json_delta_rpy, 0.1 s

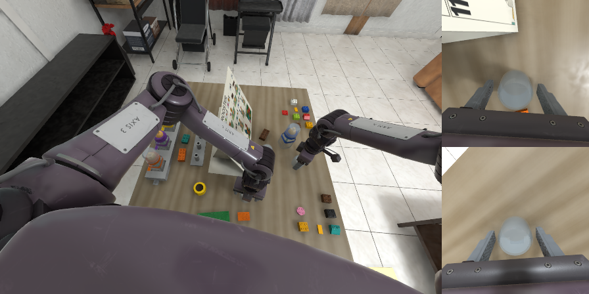R 572 -239 28, 1 1 -100, -92 39 0, 71. L 357 -27 25, 1 0 -100, -9 -100 0, 76. Base. Head 14 57. Camera 151 33 716, 50 12 -86, 25 -97 0

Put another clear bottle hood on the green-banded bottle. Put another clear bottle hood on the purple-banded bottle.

{"right": {"grip": 0.46}, "left": {"grip": 0.46}}
